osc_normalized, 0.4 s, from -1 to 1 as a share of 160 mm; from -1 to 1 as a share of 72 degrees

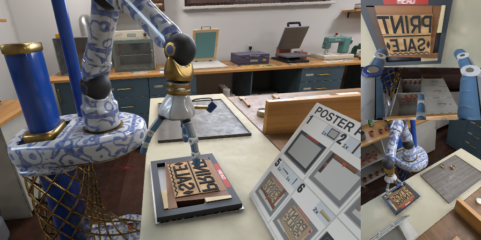R 328 -352 150, -10 -7 -99, -45 -89 11, 142, tips 0 -83 147, 71 41 147, -71 41 147. Base. Camera 298 -879 452, 8 92 -39, 99 -11 -4

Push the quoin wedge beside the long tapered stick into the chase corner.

[0.196, 0.136, 0.250, 0.039, -0.066, 0.001, -1.00, 0.000, 0.009, 0.000, 0.000, 0.000, 0.000, 0.000, 0.000, 0.000, 0.000, 0.000, 0.000]
